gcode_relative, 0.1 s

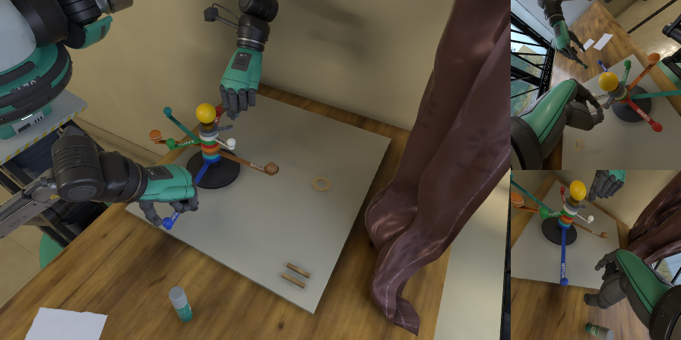R 537 -39 155, 0 0 -100, 32 95 0, 37, tips 15 11 124, 15 82 125, 6 44 75, -10 40 66, -21 39 60. L 496 229 181, 0 1 -100, -16 99 1, 3, tips 15 -34 124, 16 -60 126, 7 -44 67, -10 -41 59, -22 -41 53. Base. Camera 838 -269 641, -34 58 -74, 86 50 0

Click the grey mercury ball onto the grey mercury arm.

T1 G91 G1 X-0.1 Y-0.2 Z-0.5 A0.0 B0.0 C0.0 S36.7
T2 G91 G1 X0.0 Y0.0 Z0.0 A0.0 B0.0 C0.0 S0.0
